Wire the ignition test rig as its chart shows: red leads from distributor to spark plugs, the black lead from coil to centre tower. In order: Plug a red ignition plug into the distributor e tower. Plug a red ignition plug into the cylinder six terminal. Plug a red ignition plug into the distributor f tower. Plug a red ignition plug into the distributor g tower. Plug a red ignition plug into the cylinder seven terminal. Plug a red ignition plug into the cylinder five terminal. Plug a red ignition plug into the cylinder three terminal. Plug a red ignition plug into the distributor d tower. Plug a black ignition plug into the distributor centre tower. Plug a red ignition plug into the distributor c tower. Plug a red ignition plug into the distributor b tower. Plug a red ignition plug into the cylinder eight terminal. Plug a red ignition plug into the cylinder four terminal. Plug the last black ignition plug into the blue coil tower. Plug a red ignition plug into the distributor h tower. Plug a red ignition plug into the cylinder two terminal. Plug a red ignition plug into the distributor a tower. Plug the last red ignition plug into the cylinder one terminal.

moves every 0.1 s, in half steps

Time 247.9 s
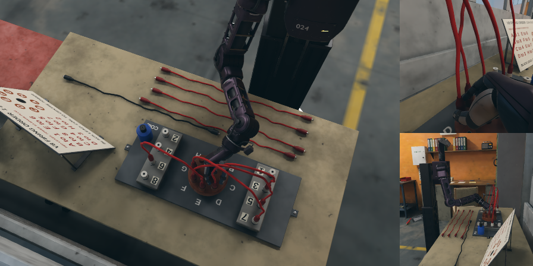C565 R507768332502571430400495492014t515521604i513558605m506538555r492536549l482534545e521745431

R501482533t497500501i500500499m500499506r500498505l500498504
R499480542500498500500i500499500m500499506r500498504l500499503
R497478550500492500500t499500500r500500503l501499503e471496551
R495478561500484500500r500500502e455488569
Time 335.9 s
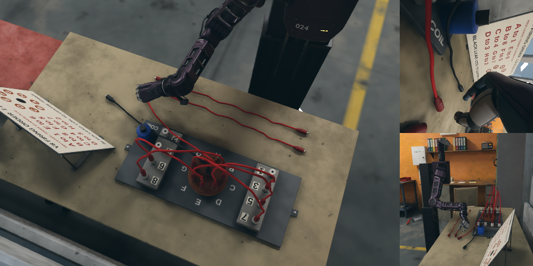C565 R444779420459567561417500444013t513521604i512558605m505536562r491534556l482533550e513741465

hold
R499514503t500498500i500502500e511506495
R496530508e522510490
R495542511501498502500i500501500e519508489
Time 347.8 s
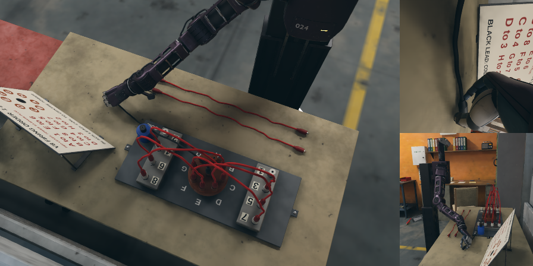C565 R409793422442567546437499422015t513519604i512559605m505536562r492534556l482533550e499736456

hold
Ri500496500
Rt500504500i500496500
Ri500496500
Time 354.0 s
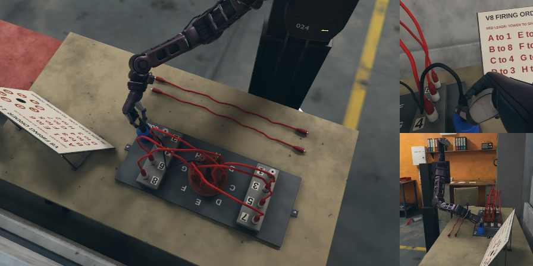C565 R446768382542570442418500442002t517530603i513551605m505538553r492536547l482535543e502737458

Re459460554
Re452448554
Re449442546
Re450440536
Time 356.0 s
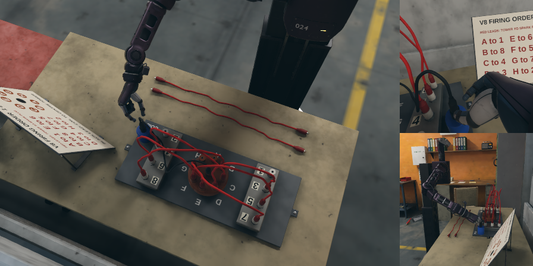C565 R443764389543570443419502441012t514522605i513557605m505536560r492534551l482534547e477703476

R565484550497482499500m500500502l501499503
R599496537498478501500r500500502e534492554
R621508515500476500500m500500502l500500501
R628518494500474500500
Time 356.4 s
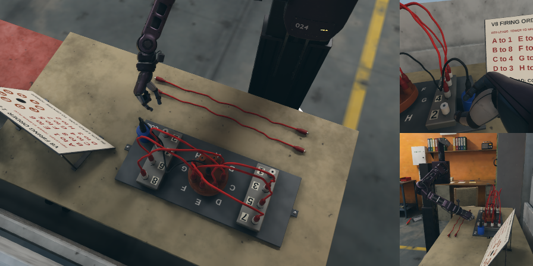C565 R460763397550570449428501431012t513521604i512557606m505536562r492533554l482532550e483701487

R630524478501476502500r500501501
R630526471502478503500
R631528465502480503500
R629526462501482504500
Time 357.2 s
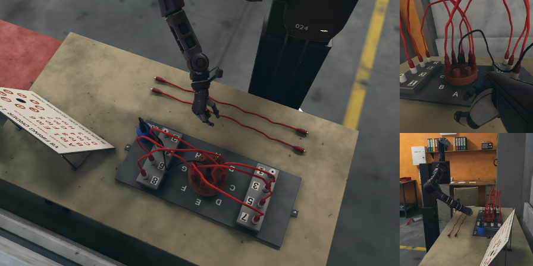C565 R511773387557574464447499415012t513521604i512557606m505536562r492534555l482533550e472700468

R631520473506490506500e528580459
R634520473505490504500e542588462
R634518473503492505500e554594462
R633516472503494505500e565594461
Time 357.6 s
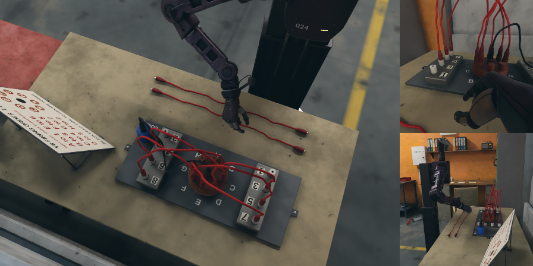C565 R534777383556576468452500413012t513521604i512557606m505536562r492534555l482533550e480718460

R631516470502496503500
R626514469502496503500
R614512469
R594508471501498502500
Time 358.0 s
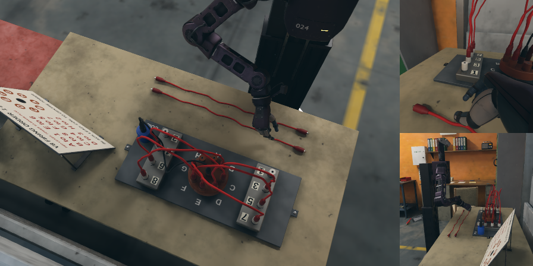C565 R563780377555578471454500411012t513521604i512557606m505536562r492534555l482533550e497735452

R571506477501498502500
R548506485
R523502492
hold
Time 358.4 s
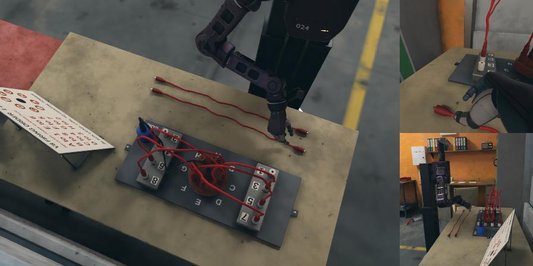C565 R573781374555579472455500411012t513521604i512557606m505536562r492534555l482533550e506740447

hold
hold
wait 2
R503502501
hold
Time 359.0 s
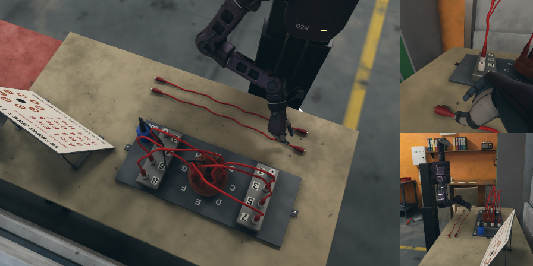C565 R573781374555579472455500411012t513521604i512557606m505536562r492534555l482533550e506740447

hold
hold
R511506495t499498500i500502500
R521510488
R530518484501500502500
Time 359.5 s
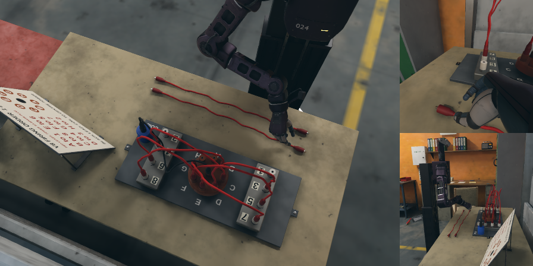C565 R574782374555579472455500411014t513521604i513558606m505536562r492534555l482533550e508741447

R534524482t500499500
R532530483
R528532484501500502500
R519530489
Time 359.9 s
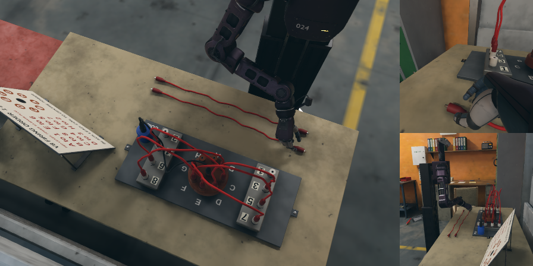C565 R581788370554580473455500411015t512519604i513559606m505536562r492534555l482533550e514744443

R514524493
R508520497
R506514498
R503508498
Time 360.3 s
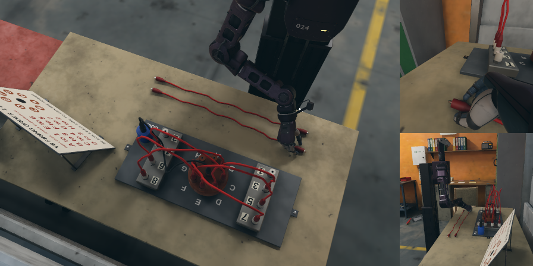C565 R583792369554580473455500411015t512519604i513559606m505536562r492534555l482533550e517745443

hold
hold
hold
Rt500505500i500494500
hold
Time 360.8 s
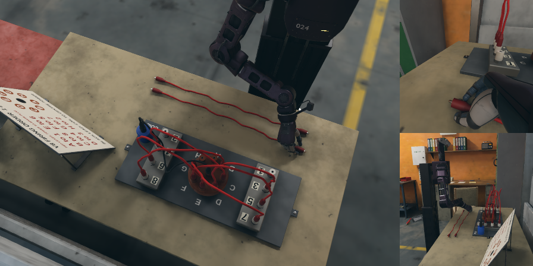C565 R583793369554580473455500411014t512520605i513558606m505536562r492534555l482533550e517745442

Rt500505500i500494500
Rt500504500i501494500
Rt500504500i501494500
Rt500501499i500497499
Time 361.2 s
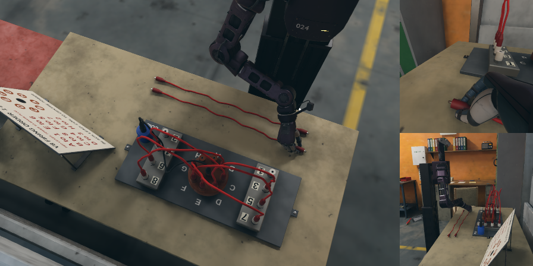C565 R583793369554580473455500411006t513525605i513551606m505536562r492534555l482533550e517745442

Rt501510497i502489496m500500499r500500499l500500499
Rt502520492i503480491m500500497r500500498l500500498
Rt503527489i505475488r500500497l501500498
Ri500476487m500500497l501500498
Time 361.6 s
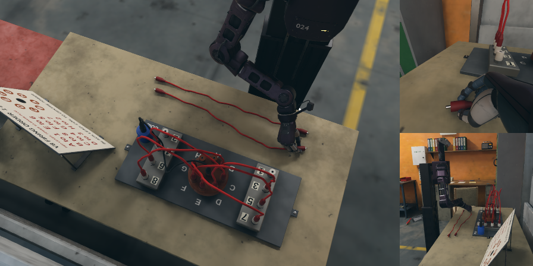C565 R583792369554580473455500411002t509528603i519549605m505536560r492534553l483533548e517745443

Ri496477488m500500497r500500498l501500498
Ri502475487r500500498l500500498
R501498502m500500497r500500498l500500498
R503490501
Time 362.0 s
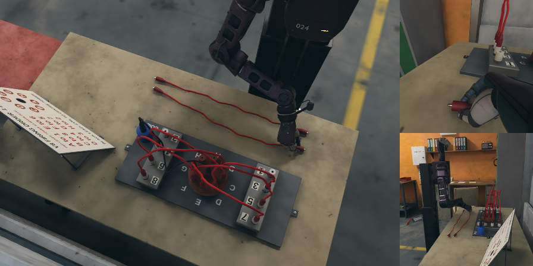C565 R583792369554580473455500411003t509527604i514549605m505536556r492534550l483533546e517745443

R502476499499500503500m500500497r499500498l500501498
R498464497497496507500
R489456498496492512500
R482450498495488518500m500501499r500501499l500501499
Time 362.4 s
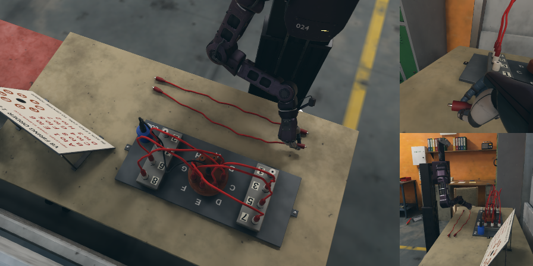C565 R581785369550582473458496409003t509527604i514549605m506536554r491534549l482534544e515744442

R471450496492486524500
R459456493491482530500
R450462493492478534500
R444468492491478537500r500501499l500501499
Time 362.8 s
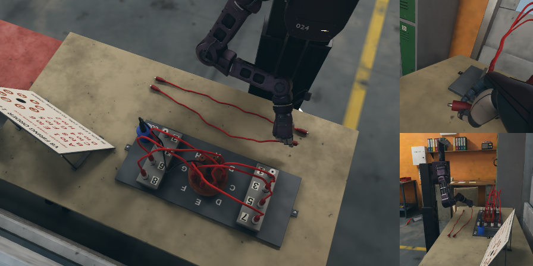C565 R572776368535590473473482405004t509527604i514549605m506537553r492534548l482534543e506740438

R440472490492478539500
R437474489492476539500
R435474488492476542500
R433476490492476542500
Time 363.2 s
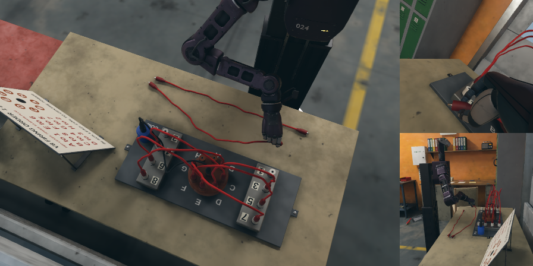C565 R558771366513595471495472404004t509527604i514549605m506537553r492535547l482535543e494733433

R433476490493476543500
R435476488493476543500
R435478488493476543500
R435480488495478542500
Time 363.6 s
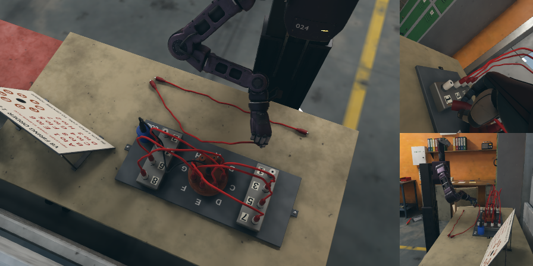C565 R543766363490594466521469407004t509527604i514549605m506537553r492535547l482535543e484724431

R432480488496478544500
R432480488494478545500
R432480488494478545500
R433482490496478544500
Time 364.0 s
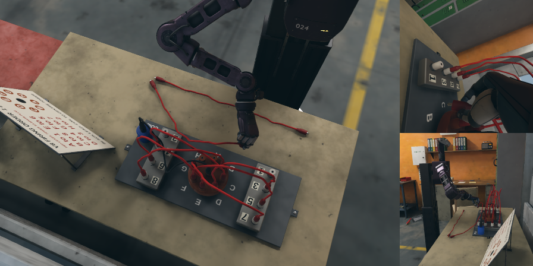C565 R528762360468585459544475414004t509527604i514549605m506537553r492535547l482535543e476714431

R433482490496478544500
R433482490495480542500
R432482488496480541500
R430482489495482539500
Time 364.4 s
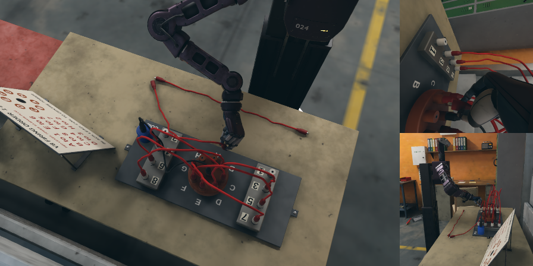C565 R514758357451571450561487422004t510527604i514549605m506537553r492535547l482535543e470705433

R430484489497484536500
R435484488497486531500
R443486487497490524500
R457490490498492516500
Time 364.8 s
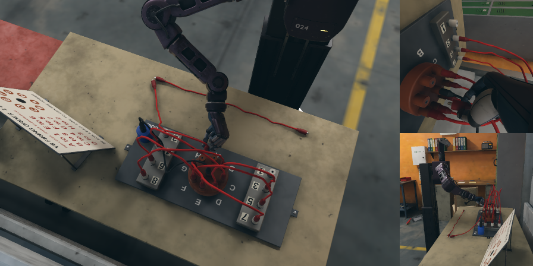C565 R501755355443560443569498428004t510527604i514549605m506537553r492535547l482535543e467697437

R472492494499496510500t504525489r500501500
R489496498
hold
hold
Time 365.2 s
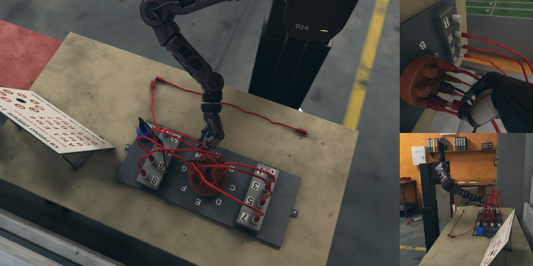C565 R498754354442558442570500429004t510527604i514549605m506537553r492536547l482535542e466695438

hold
hold
hold
hold
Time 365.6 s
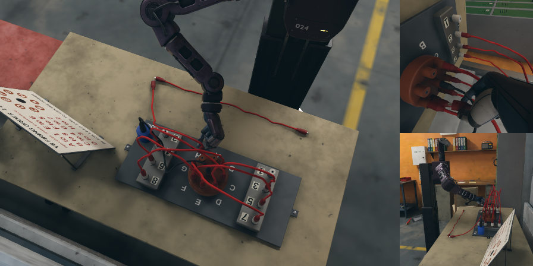C565 R498754354442558443570500429004t509527604i514549605m506537553r492536547l482535542e466695438

hold
hold
hold
hold
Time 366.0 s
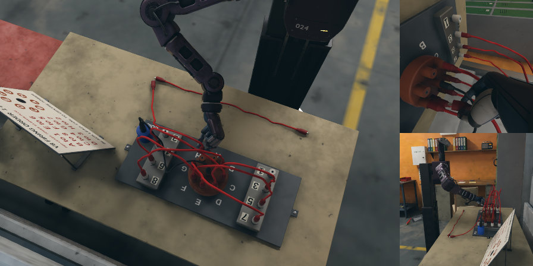C565 R498754354442558443570500429004t509527604i514549605m506537553r492536547l482535542e466695438

hold
hold
hold
hold
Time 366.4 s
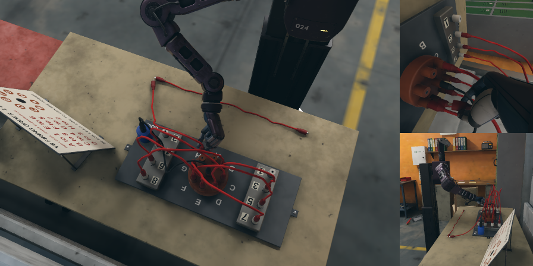C565 R498754354442558443570500429004t509527604i514549605m506537553r492536547l482535542e466695438

hold
hold
hold
hold
